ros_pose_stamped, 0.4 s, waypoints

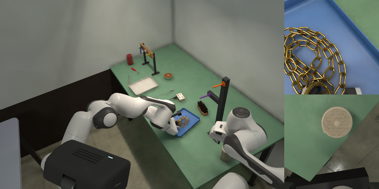R 383 -403 209, 9 5 -100, -25 -97 -7, 80. L 629 -108 28, 25 -66 -71, -93 -36 0, 30. Camera -316 -240 1201, 70 26 -67, 23 -96 -13
right_pose: {position: {x: 0.3831, y: -0.4032, z: 0.2087}, orientation: {x: -0.991, y: 0.126, z: -0.040, w: 0.030}}
right_gripper: {position: 0.0800}
left_pose: {position: {x: 0.6289, y: -0.1078, z: 0.0285}, orientation: {x: 0.760, y: -0.524, z: 0.317, w: 0.217}}
left_gripper: {position: 0.0297}

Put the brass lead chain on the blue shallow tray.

left_pose: {position: {x: 0.6239, y: -0.0950, z: 0.0481}, orientation: {x: 0.760, y: -0.525, z: 0.316, w: 0.218}}
left_gripper: {position: 0.0507}
